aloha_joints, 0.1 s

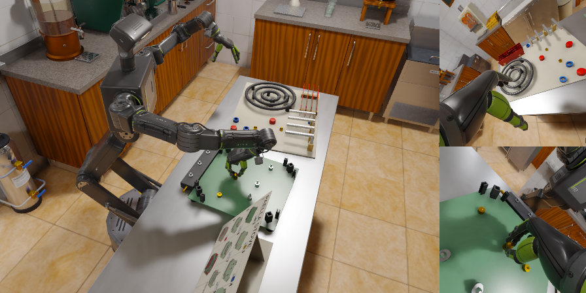R joints 96 33 -109 52 120 -114 -153, 495 -309 951, -1 0 -100, -99 14 1, 10, tips 15 30 125, 24 56 126, 7 55 125, -10 40 66, -22 39 59. L joints 102 64 -63 117 82 -98 49, 437 276 1168, 0 0 -100, -100 0 0, 96, tips 15 12 123, 21 -106 124, 4 -106 125, -13 -107 122, -28 -104 102. Torso joints 412. Base. Camera 426 -1293 1948, 0 76 -65, 100 3 3
[1.775, 1.121, -1.102, 2.034, 1.428, -1.710, 0.858, 1.00, 0.015, 0.012, 0.123, 0.021, -0.106, 0.124, 0.004, -0.106, 0.125, -0.013, -0.107, 0.122, -0.028, -0.104, 0.102, 1.670, 0.572, -1.905, 0.903, 2.098, -1.994, -2.666, 0.10, 0.015, 0.030, 0.125, 0.024, 0.056, 0.126, 0.007, 0.055, 0.125, -0.010, 0.040, 0.066, -0.022, 0.039, 0.059, 0.412, 0.000, 0.000, 0.000]

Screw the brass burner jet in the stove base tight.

[1.776, 1.121, -1.102, 2.035, 1.428, -1.710, 0.858, 1.00, 0.015, 0.012, 0.123, 0.021, -0.106, 0.124, 0.004, -0.106, 0.125, -0.013, -0.107, 0.122, -0.028, -0.104, 0.102, 1.664, 0.582, -1.893, 0.896, 2.120, -1.985, -2.611, 0.00, 0.016, 0.046, 0.121, 0.022, 0.047, 0.123, 0.006, 0.049, 0.122, -0.010, 0.040, 0.063, -0.020, 0.039, 0.057, 0.412, 0.000, 0.000, 0.000]
